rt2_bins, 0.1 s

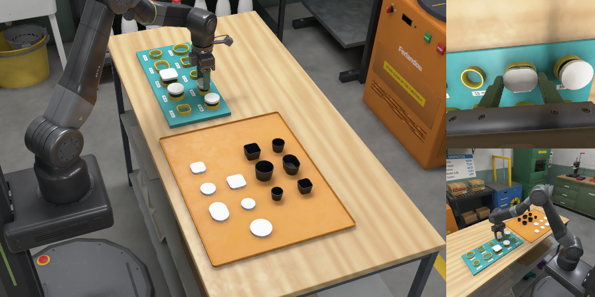R 578 250 876, 0 0 -100, -1 -100 0, 55. Base. Camera 69 -1273 2015, 27 69 -67, 94 -35 1

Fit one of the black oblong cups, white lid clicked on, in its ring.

0 128 128 126 128 128 128 96 128 128 128
